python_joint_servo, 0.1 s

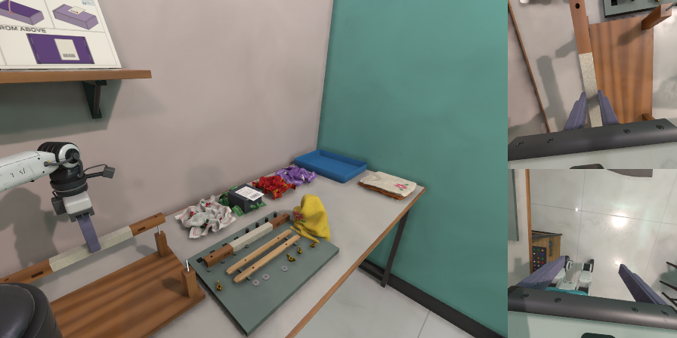R joints 135 32 -106 93 -52 97 -121, 416 -145 416, 0 0 -100, 0 -100 0, 128. L joints 87 118 -91 77 -87 86 -42, 134 737 166, 2 0 -100, 0 -100 0, 26. Torso joints 391. Base. Head 49 24. Camera 131 69 615, 60 69 -41, 75 -66 0
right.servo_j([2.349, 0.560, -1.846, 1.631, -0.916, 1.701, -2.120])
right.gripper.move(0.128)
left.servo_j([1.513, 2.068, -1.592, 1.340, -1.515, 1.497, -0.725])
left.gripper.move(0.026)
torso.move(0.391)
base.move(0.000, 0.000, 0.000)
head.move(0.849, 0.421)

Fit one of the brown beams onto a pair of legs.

left.servo_j([1.509, 2.063, -1.609, 1.342, -1.516, 1.485, -0.721])
left.gripper.move(0.000)
